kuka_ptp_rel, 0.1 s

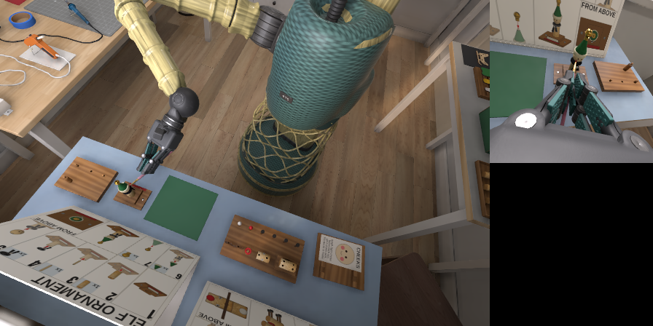R joints 116 49 63 129 37 64 93, 755 -131 69, 84 10 -53, 12 -99 1, 5. Torso joints 408. Base. Camera 825 258 734, -39 -24 -89, -66 75 8

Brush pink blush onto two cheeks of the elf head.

PTP_REL {A1 -0.03, A2 -0.22, A3 0.05, A4 -0.09, A5 0.04, A6 0.08, A7 0.10}
GRIP(0.0)
